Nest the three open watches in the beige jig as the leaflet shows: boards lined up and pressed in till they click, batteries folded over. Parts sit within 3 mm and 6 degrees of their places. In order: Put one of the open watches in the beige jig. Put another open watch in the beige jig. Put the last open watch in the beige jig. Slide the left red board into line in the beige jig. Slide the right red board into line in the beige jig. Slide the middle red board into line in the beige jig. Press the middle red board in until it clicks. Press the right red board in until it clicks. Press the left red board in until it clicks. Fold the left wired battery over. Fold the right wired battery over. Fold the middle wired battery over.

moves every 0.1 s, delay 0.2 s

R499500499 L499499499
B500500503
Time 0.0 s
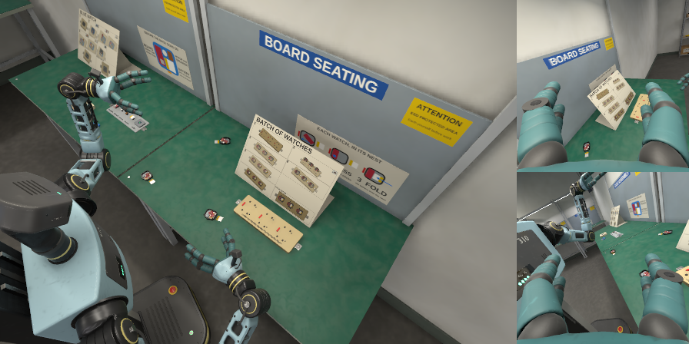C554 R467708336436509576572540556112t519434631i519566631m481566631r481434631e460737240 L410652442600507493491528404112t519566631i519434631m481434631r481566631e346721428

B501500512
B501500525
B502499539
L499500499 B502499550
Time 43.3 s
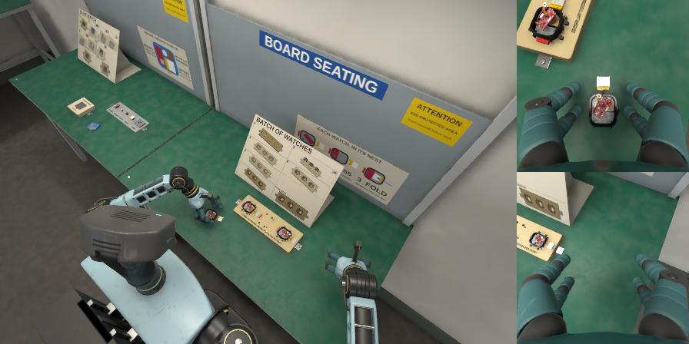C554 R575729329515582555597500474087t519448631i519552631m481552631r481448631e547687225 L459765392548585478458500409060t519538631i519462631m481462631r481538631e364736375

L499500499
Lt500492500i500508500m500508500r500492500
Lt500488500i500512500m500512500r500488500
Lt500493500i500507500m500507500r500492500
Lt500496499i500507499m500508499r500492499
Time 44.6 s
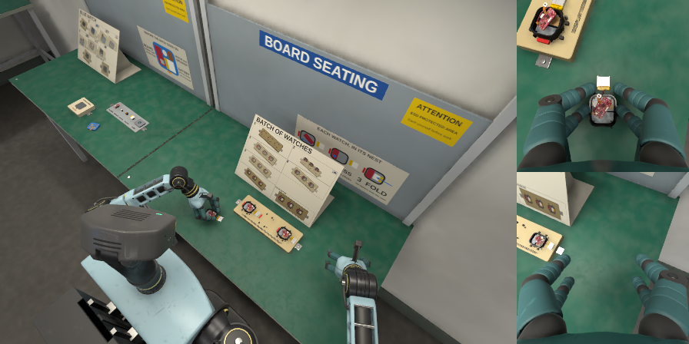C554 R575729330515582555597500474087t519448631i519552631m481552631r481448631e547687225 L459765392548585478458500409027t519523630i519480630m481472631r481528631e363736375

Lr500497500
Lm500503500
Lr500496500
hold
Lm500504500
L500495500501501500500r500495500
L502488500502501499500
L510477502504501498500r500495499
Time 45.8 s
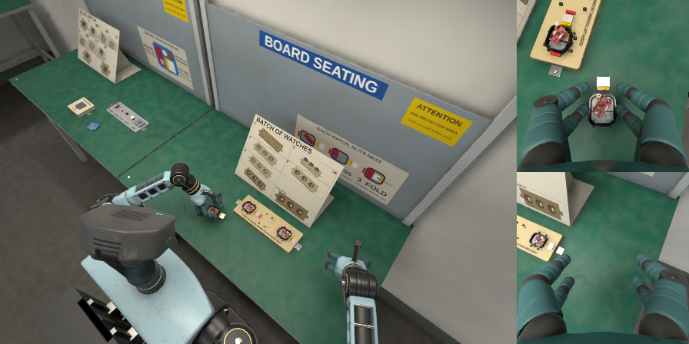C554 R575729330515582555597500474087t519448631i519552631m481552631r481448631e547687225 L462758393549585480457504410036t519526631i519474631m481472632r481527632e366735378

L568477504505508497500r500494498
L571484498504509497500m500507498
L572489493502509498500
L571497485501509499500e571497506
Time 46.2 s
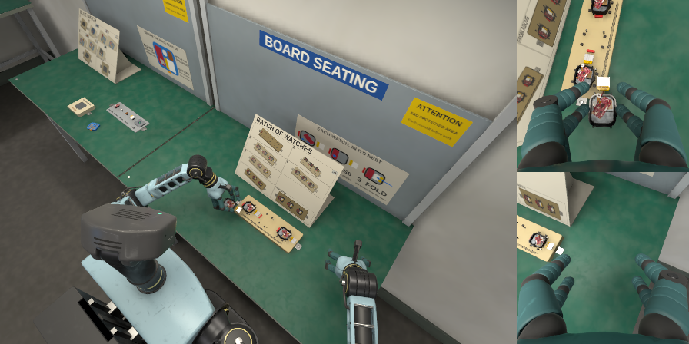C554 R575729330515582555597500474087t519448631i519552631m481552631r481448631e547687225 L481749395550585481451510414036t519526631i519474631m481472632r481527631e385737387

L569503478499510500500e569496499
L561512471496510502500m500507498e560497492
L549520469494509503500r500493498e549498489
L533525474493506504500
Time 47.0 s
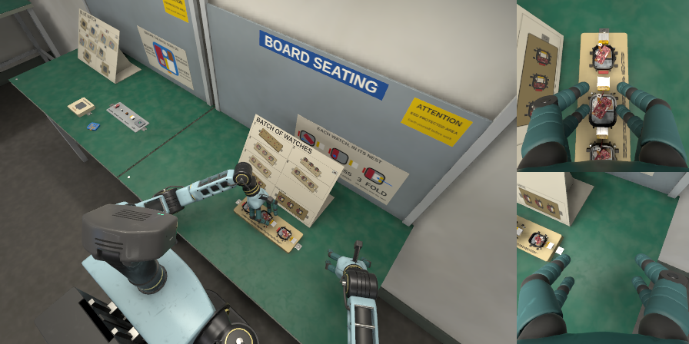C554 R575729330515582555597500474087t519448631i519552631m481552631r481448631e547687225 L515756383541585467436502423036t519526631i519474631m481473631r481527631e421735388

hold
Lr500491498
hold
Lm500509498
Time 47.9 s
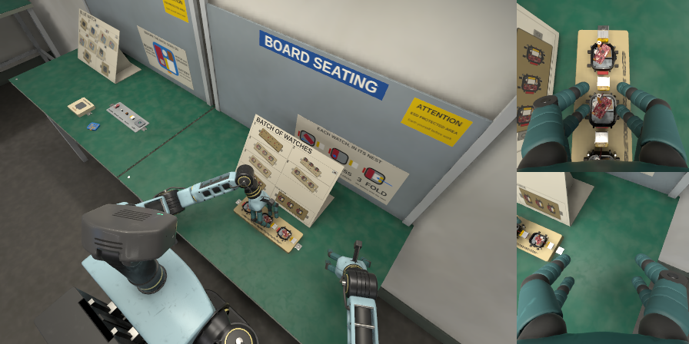C554 R575729330515582555597500474087t519448631i519552631m481552631r481448631e547687225 L515759382541585466436500423036t519526631i519474631m481473631r481527631e421736387

L499506500m500510498
Lr500490498
hold
L499499500
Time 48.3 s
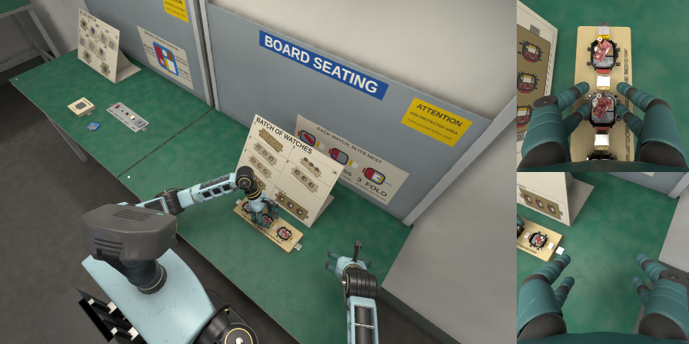C554 R575729330515582555597500474087t519448631i519552631m481552631r481448631e547687225 L516760382541585466436500423036t519526631i519474631m481473631r481527631e421736386

Lr500489498
hold
hold
Lm500511497
hold
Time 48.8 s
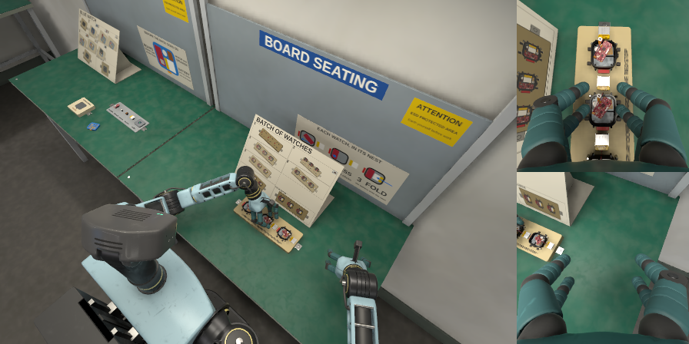C554 R575729330515582555597500474087t519448631i519552631m481552631r481448631e547687225 L516760382541585467436500423036t519526631i519474631m481473631r481527631e421736387

Lt500501500i500499500m500500501r500501500
Lt500508502i500492502m500493502r500507502
Lt500521503i500481503m500479503r500520503
Lt500531501i500469501m500472501r500527501
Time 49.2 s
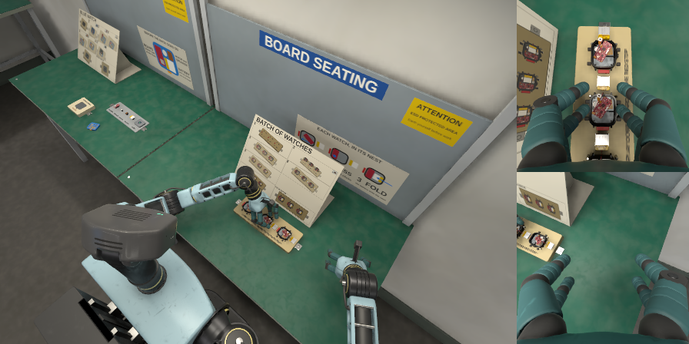C554 R575729330515582555597500474087t519448631i519552631m481552631r481448631e547687225 L516760382541585466436500423037t519527631i519473631m481472632r481528632e421736387

Lt500530498i500469499m500471499r500529499
Li500480498
Lt500509498i500487497m500486497r500514497
hold
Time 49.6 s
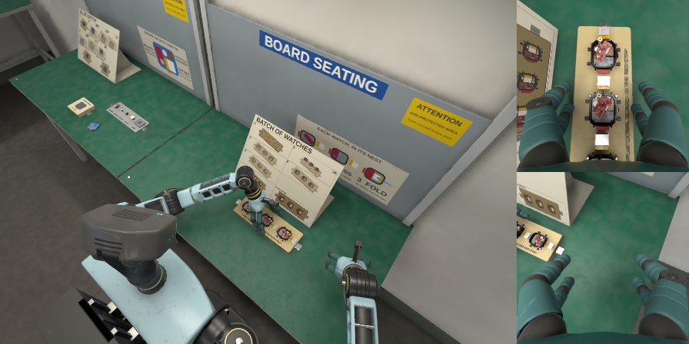C554 R575729330515582555597500474087t519448631i519552631m481552631r481448631e547687225 L516760382541585466436500423102t519561633i519443633m481444634r481556634e421736387

hold
L498492498
L498483493500499500500
L498472480500495499500
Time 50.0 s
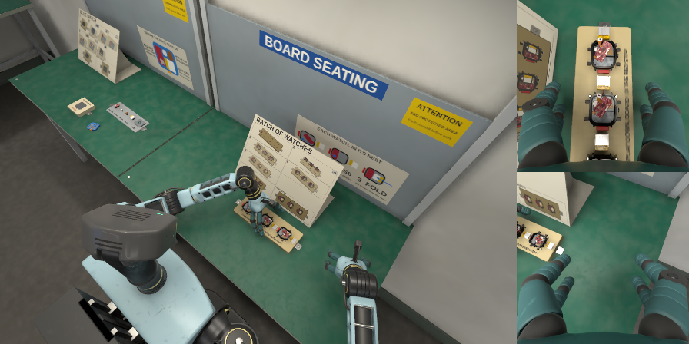C554 R575729330515582555597500474087t519448631i519552631m481552631r481448631e547687225 L516760382541585466436500423112t519566631i519434631m481434631r481565631e421736387

L499467465499491499500
L504468448499486499500e509508487
L510474437498482498500e515511479
L519483431498478498500e523512472
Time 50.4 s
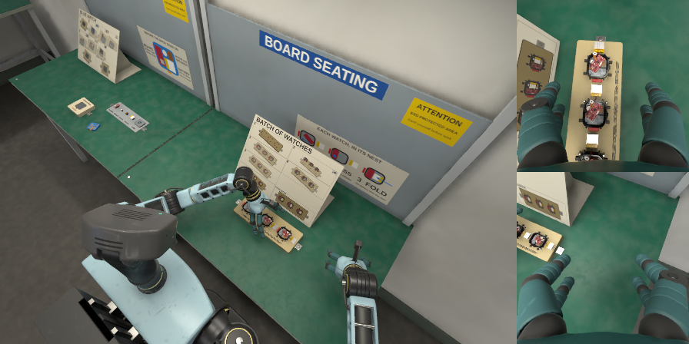C554 R575729330515582555597500474087t519448631i519552631m481552631r481448631e547687225 L516752376543585469441500419112t519566631i519434631m481434631r481566631e421736387

L528493432498476497500e528511467
L536505442498476497500e530508465
L539515454499478497500e527503472
L532521471499484497500e518498485
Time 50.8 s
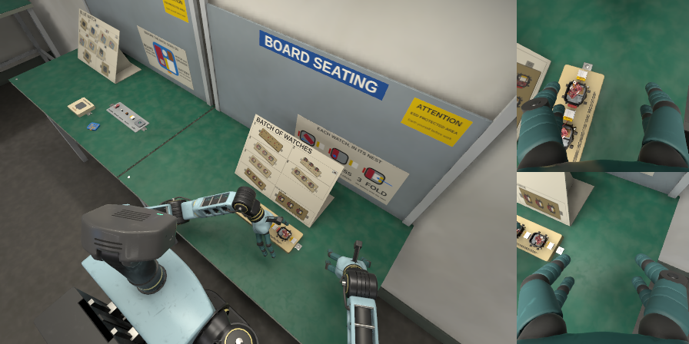C554 R575729330515582555597500474087t519448631i519552631m481552631r481448631e547687225 L522748355551583479462500408112t519566631i519434631m481434631r481566631e427739379

L520522485500490498500e508498494
L509516495e501499499
Le499501500
hold
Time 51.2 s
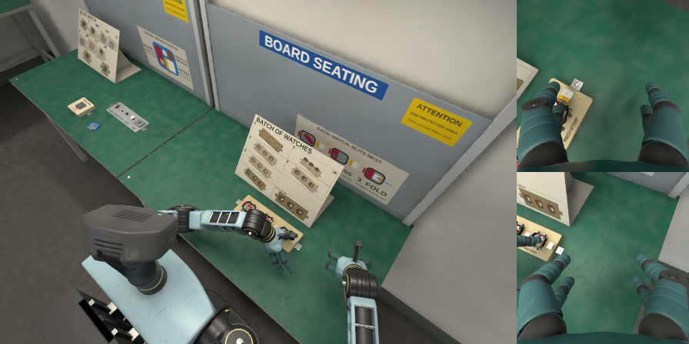C554 R575729330515582555597500474087t519448631i519552631m481552631r481448631e547687225 L532754346556582488478500402112t519566631i519434631m481434631r481566631e434740372

hold
hold
L499500500
L499501500
L499504500
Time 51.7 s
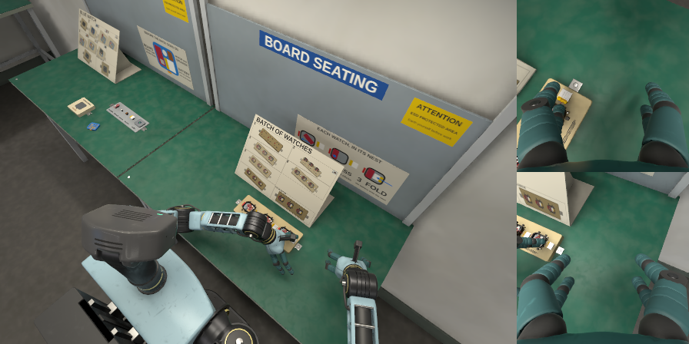C554 R575729330515582555597500474087t519448631i519552631m481552631r481448631e547687225 L533755346556582488479500402112t519566631i519434631m481434631r481566631e434740372

L499507500
L499509501
L498507502
L498504503
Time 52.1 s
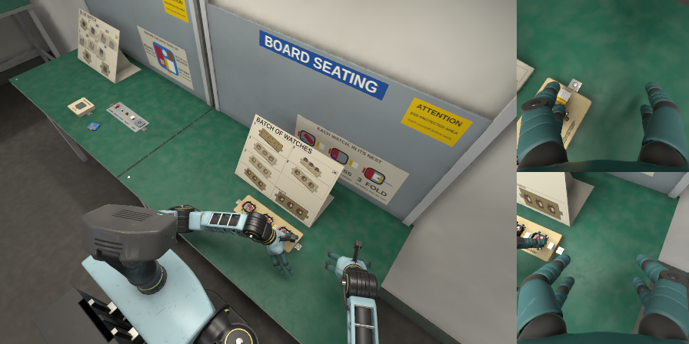C554 R575729330515582555597500474087t519448631i519552631m481552631r481448631e547687225 L533757346556582488479500402112t519566631i519434631m481434631r481566631e434740372

L498501503
L498500504
L496500503
L493499502
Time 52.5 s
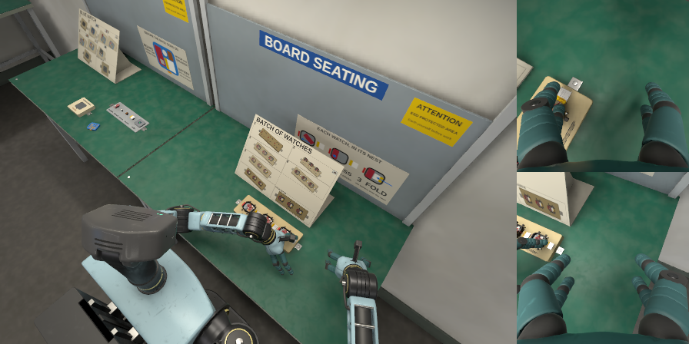C554 R575729330515582555597500474087t519448631i519552631m481552631r481448631e547687225 L533758346556582488479500402112t519566631i519434631m481434631r481566631e433741372

L491499501
L489499501
L489500502
L489500503
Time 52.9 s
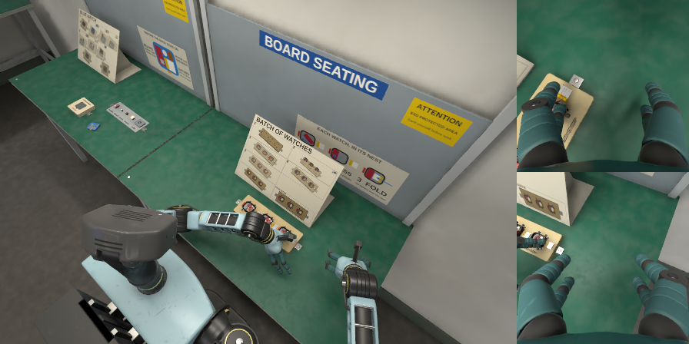C554 R575729330515582555597500474087t519448631i519552631m481552631r481448631e547687225 L531758347556582488479500402112t519566631i519434631m481435631r481566631e432741373

L489500504
L490500504m500498499
L490500505
L490499506m500497499
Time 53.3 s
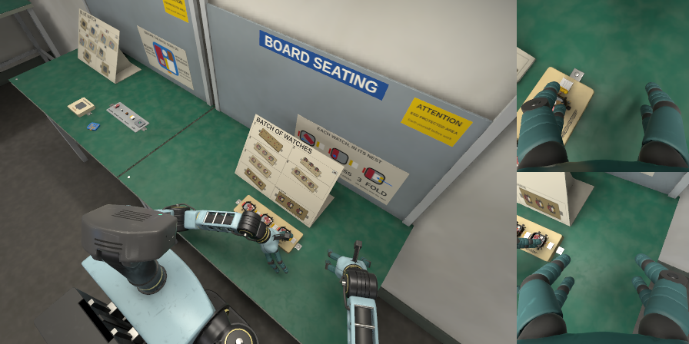C554 R575729330515582555597500474087t519448631i519552631m481552631r481448631e547687225 L528758348556582488479500402112t519566631i519434631m481435632r481566631e429742374

L490499506
L490500506
L489497506m500495498
L488490505
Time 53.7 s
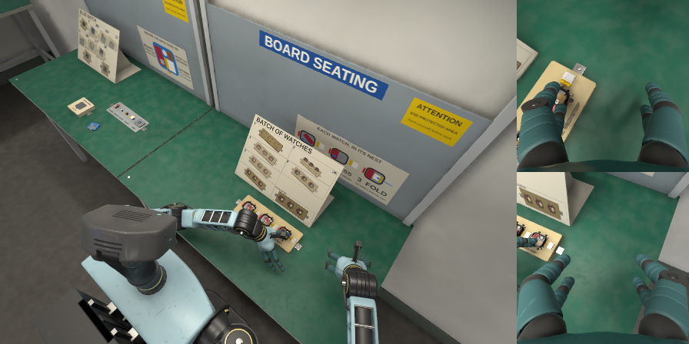C554 R575729330515582555597500474087t519448631i519552631m481552631r481448631e547687225 L525758350556582488479500402112t519566631i519434631m481436632r481566631e426742376

L484486511e490500506
L479487521m500500501e483500510
L477494527m500501501e478501511
L479500527
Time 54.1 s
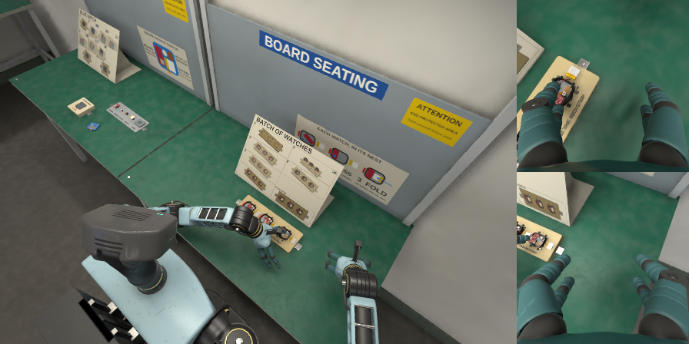C554 R575729330514582555597501474087t519448631i519552631m481552631r481448631e547687225 L521755352556582488479500402112t519566631i519434631m481432630r481566631e424742377

L486503520
L492503511500500500500m500501500
hold
hold
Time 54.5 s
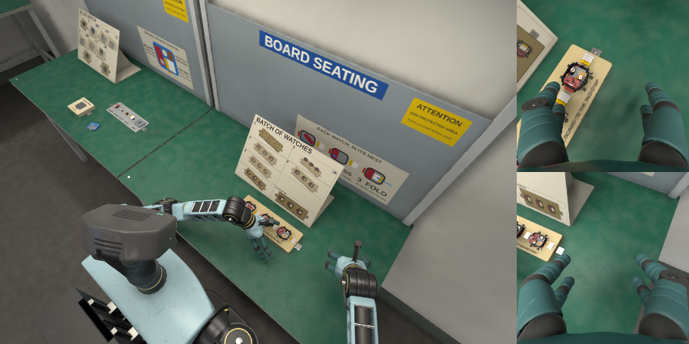C554 R575729330515582555597500474087t519448631i519552631m481552631r481448631e547687225 L516755360556582488479500402112t519566631i519434631m481433631r481566631e417742381

hold
hold
L498505500
L498509500
L497509501
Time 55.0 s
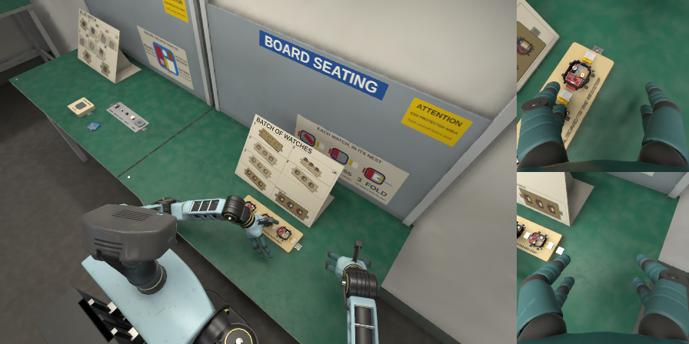C554 R575729330515582555597500474087t519448631i519552631m481552631r481448631e547687225 L515756361556582488479500402112t519566631i519434631m481434631r481566631e416743381

L497505503
L497502504
L497500504
L495500503
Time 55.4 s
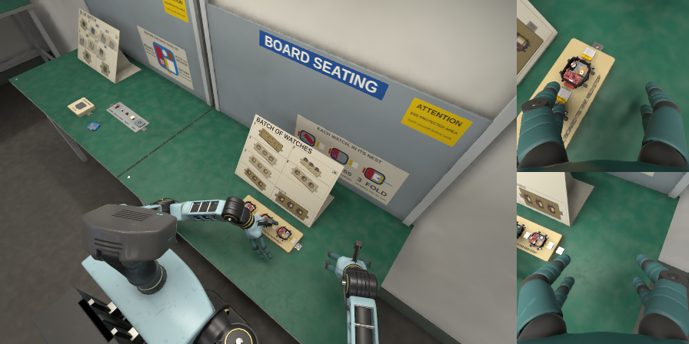C554 R575729330515582555597500474087t519448631i519552631m481552631r481448631e547687225 L515758361556582488479500402112t519566631i519434631m481434631r481566631e415743381

L493499502
L490499502
L489499502
L489500502m500498499
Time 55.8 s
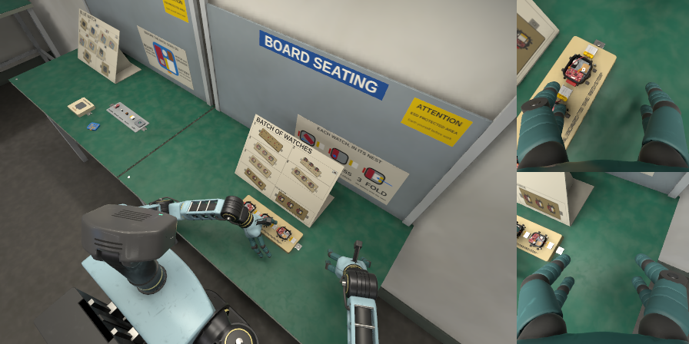C554 R575729330515582555597500474087t519448631i519552631m481552631r481448631e547687225 L514758362556582488479500402112t519566631i519434631m481435632r481566631e413743381

L489500503
L490500503m500497499
L490500504m500497499
L490500505
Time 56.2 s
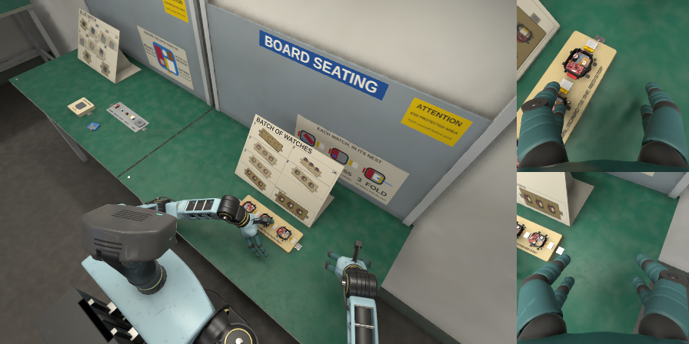C554 R575729330515582555597500474087t519448631i519552631m481552631r481448631e547688225 L511758363556582488479500402112t519566631i519434631m481435632r481566631e411743382

L491499506
L490499506
L490499506m500498499
L488493505
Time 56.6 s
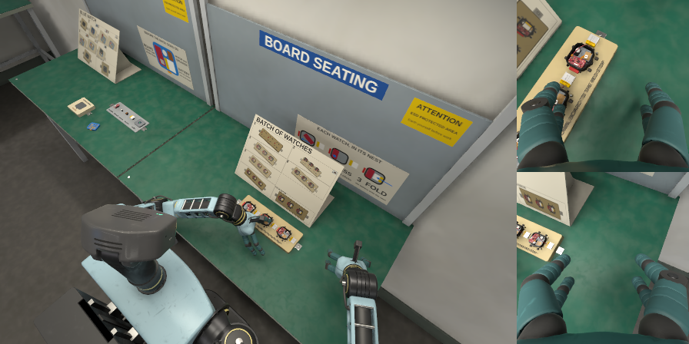C554 R575729330515582555597500474087t519448631i519552631m481552631r481448631e547688225 L508758364556582488479500402112t519566631i519434631m481434631r481566631e408743383

L486487507m500496498e492498503
L481486516m500497498e486496506
L478490525m500501500e479494508
L479497528e477493508
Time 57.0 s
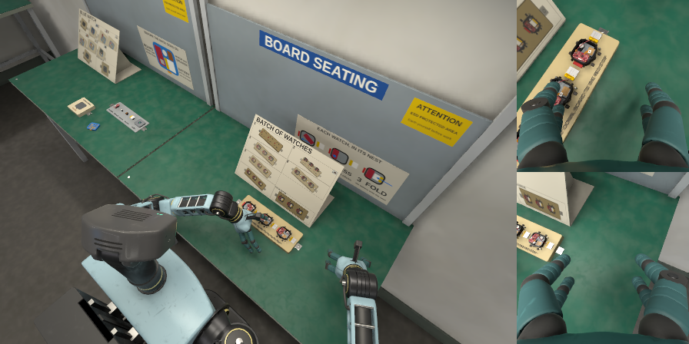C554 R575729330515582555597500474087t519448631i519552631m481552631r481448631e547687225 L504756366556582488479500402112t519566631i519434631m481433630r481566631e405742384

L483502524
L489504515
hold
hold
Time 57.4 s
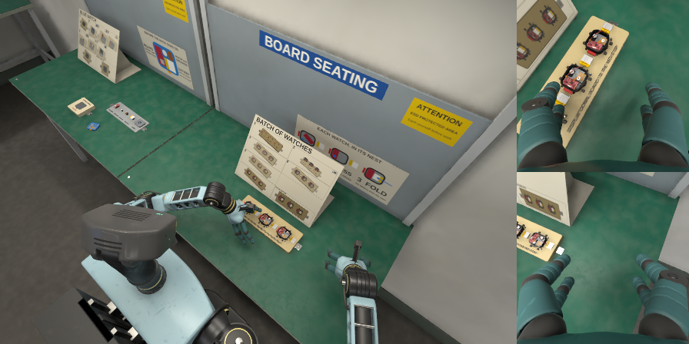C554 R575729330515582555597500474087t519448631i519552631m481552631r481448631e547687225 L498755374556582488479500402112t519566631i519434631m481434631r481566631e398740386

hold
hold
L499505500501500500500
L499509500
L498509501
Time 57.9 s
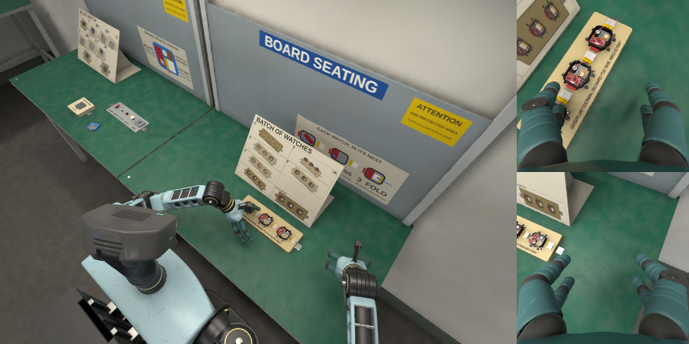C554 R575729330515582555597500474087t519448631i519552631m481552631r481448631e547687225 L498755375556582488479500402112t519566631i519434631m481434631r481566631e396740387

L498506502
L497502503
L497501504
L495500503
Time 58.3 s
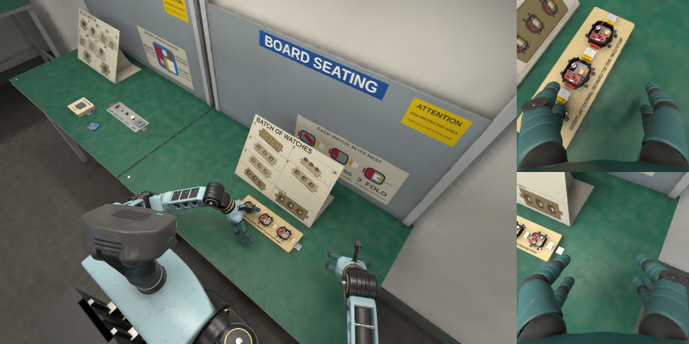C554 R575729330515582555597500474087t519448631i519552631m481552631r481448631e547687225 L498758376556582488479500402112t519566631i519434631m481434631r481566631e395740386

L492500502
L490499501
L489499502m500499500
L489499502
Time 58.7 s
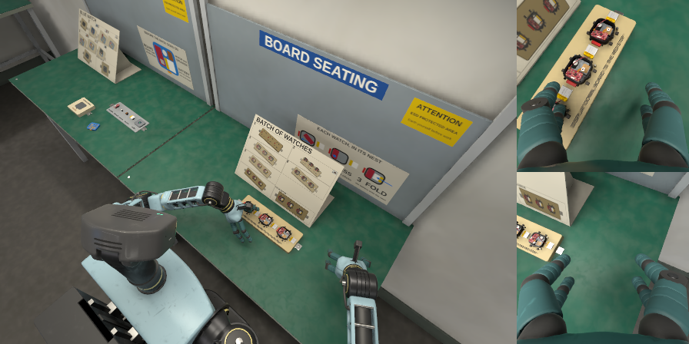C554 R575729330515582555597500474087t519448631i519552631m481552631r481448631e547687225 L496758377556582488479500402112t519566631i519434631m481435631r481566631e394740386

L489500503m500498500
L489500504
L489500505m500497499
L490499506
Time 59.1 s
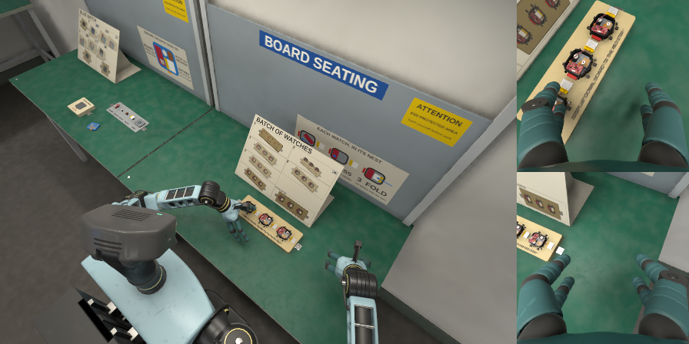C554 R575729330515582555597500474087t519448631i519552631m481552631r481448631e547687225 L493758377556582488479500402112t519566631i519434631m481435632r481566631e391739387

L490500506
L490500506
L490499505m500496498
L494493505
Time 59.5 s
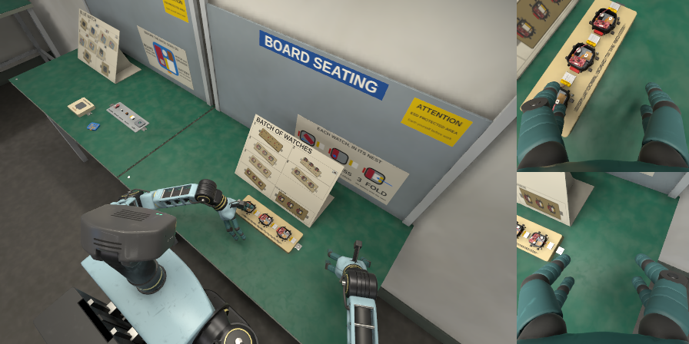C554 R575729330515582555597500474087t519448631i519552631m481552631r481448631e547687225 L490758379556582488479500402112t519566631i519434631m481435632r481566631e387738387

L500489506m500499499
L507492507m500501500
L511498508m500502501e514503501
L509502506
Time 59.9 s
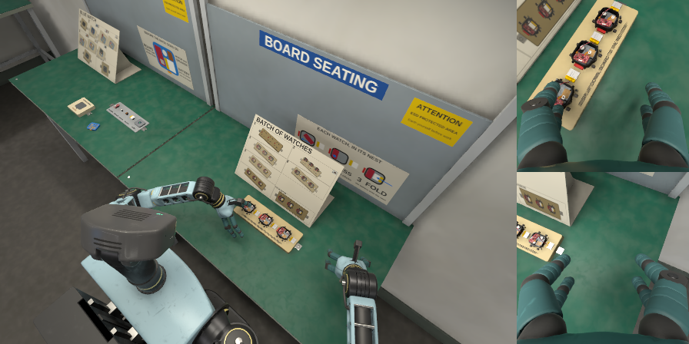C554 R575729330515582555597500474087t519448631i519552631m481552631r481448631e547687225 L489756381556582488479500402112t519566631i519434631m481432630r481566631e385737388

L505502504
hold
hold
hold
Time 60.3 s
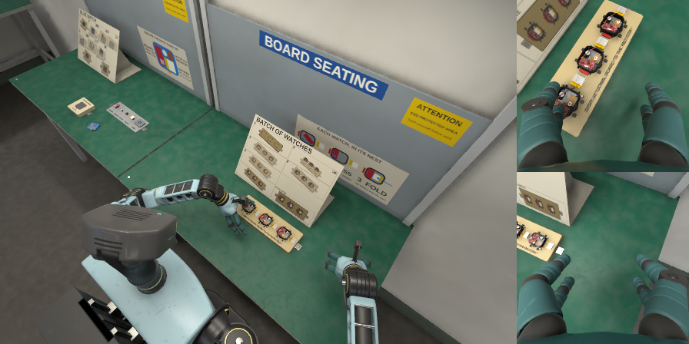C554 R575729330515582555597500474087t519448631i519552631m481552631r481448631e547687225 L492756383556582488479500402112t519566631i519434631m481434631r481566631e389737388

L499503499
L499506499
L498508500
L498509500
L498509500
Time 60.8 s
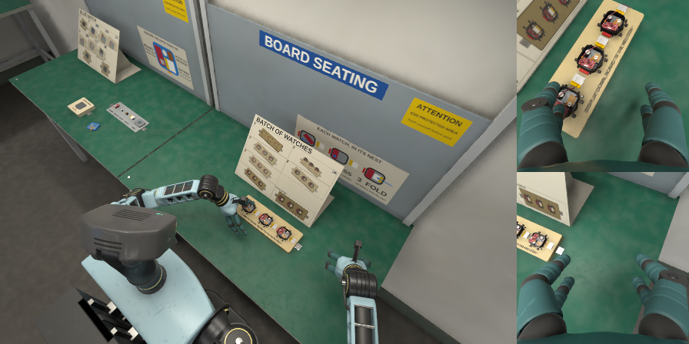C554 R575729330515582555597500474087t519448631i519552631m481552631r481448631e547687225 L492758383556582488479500402112t519566631i519434631m481434631r481566631e389738388

L498509500
hold
hold
hold
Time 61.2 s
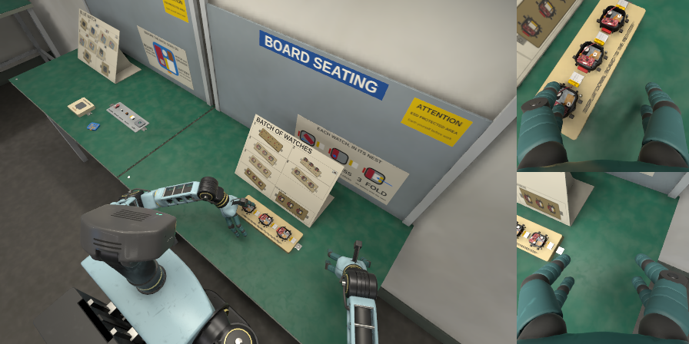C554 R575729329515582555597500474087t519448631i519552631m481552631r481448631e547687225 L492760383556582489479501402112t519566631i519434631m481433631r481566631e388738387

Lm500502501
hold
Lm500502501
L499499501
L499491501m500502501
L506484495
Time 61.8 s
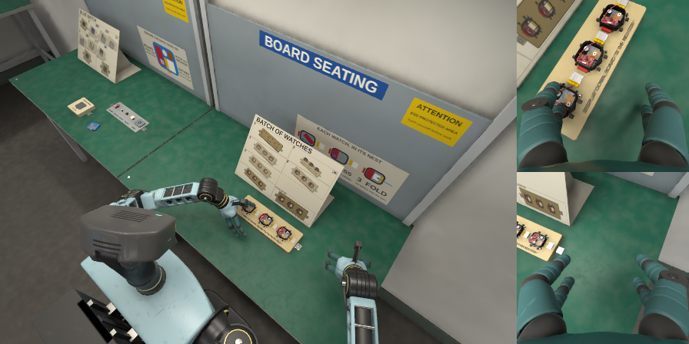C554 R575729329515582555597500474087t519448631i519552631m481552631r481448631e547687225 L492760383556582490478503402112t519566631i519434631m481433631r481566631e387738387

L518481484m500502501
L532483471m500500499e543508497
L542490463m500499499e553511492
L543498463
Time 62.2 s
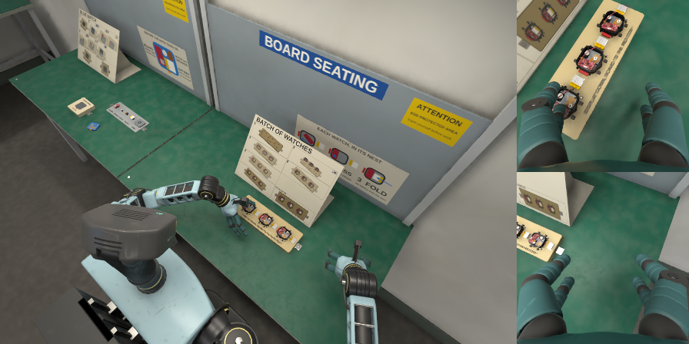C554 R575729330515582555597500474087t519448631i519552631m481552631r481448631e547687225 L493757382556582489479501402112t519566631i519434631m481435632r481566631e391738388

L535506470m500499500
L522511480
L510513489
L502514496
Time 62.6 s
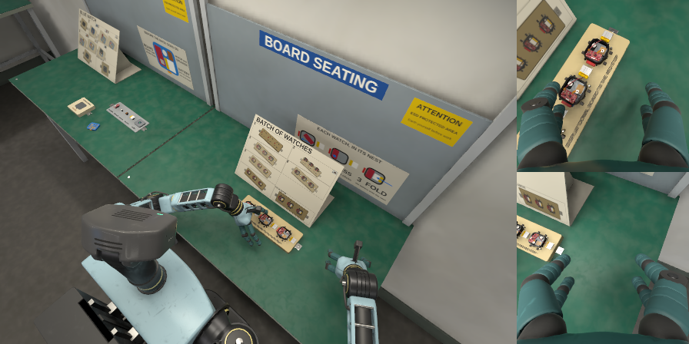C554 R575729330515582555597500474087t519448631i519552631m481552631r481448631e547687225 L506755371556582488479500402112t519566631i519434631m481434631r481566631e406741386

L499513499
L499510500
hold
hold
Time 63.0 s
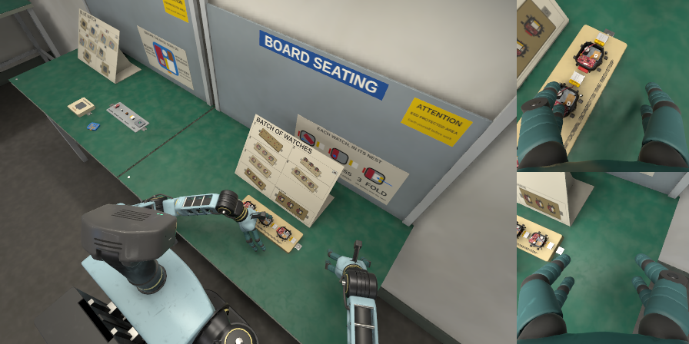C554 R575729330515582555597500474087t519448631i519552631m481552631r481448631e547687225 L509759368556582488479501402112t519566631i519434631m481433631r481566631e407742384

Lm500502501
L499504502m500503501
hold
L499503502
